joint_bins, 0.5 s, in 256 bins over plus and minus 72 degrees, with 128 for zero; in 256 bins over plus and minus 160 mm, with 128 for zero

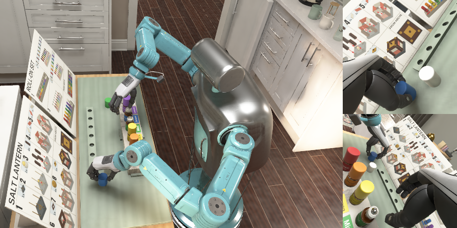R joints 137 28 -88 111 86 -71 58, 516 -12 162, 6 4 -100, 86 51 7, 49, tips 15 15 125, 21 79 125, 4 79 125. L joints 108 57 -76 108 73 -68 33, 613 227 58, 7 -3 -100, -94 35 -7, 25, tips 16 -26 124, 21 -66 125, 4 -66 125. Torso joints 136. Base. Camera 642 880 996, -25 -69 -68, -97 22 13

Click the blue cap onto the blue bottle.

117 163 130 128 144 137 72 130 128 128 128 128 128 128 128 128 128 149 112 131 127 138 108 142 28 128 128 128 128 128 128 128 128 128 128 128 128 128
